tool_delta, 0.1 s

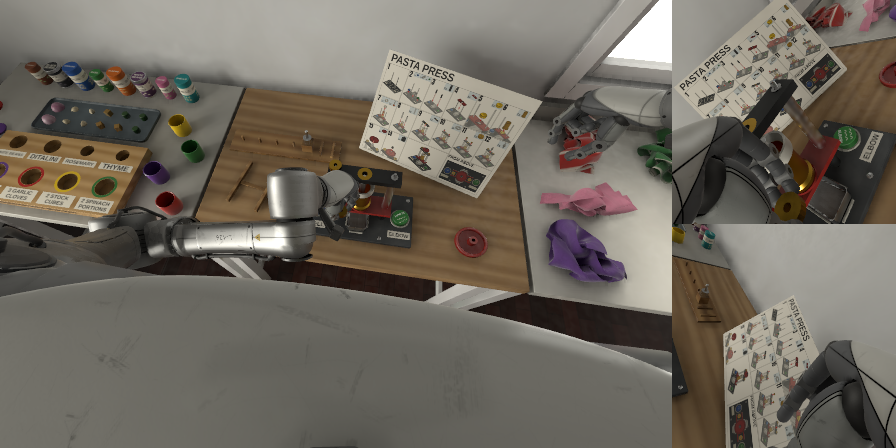R 435 427 354, 0 100 1, -45 -1 89, 14, tips 15 30 134, 17 72 136, 7 47 80, -11 44 72. L 11 587 297, -1 100 0, -63 0 -78, 19, tips 16 -32 134, 26 -68 136, 6 -67 135, -11 -46 60. Base. Head 9 66. Camera 1582, 0 91 41, 100 0 0

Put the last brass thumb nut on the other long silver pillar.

R500500500500500500501t500500500i500500500m500500500r500500500 L527467466500501500485t502480493i498512496m500509496r500501501 B500500500
